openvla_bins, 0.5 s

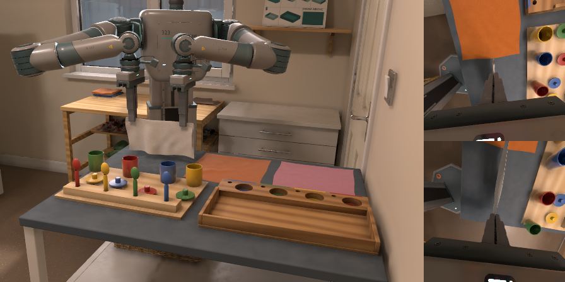R -279 -82 1403, -2 95 30, -25 29 -92, 2. L -96 -63 1356, -2 95 30, -25 29 -92, 2. Base. Camera 505, 3 -95 -30

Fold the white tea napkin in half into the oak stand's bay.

131 128 127 128 128 129 0 131 129 128 128 128 129 1 185 200 128
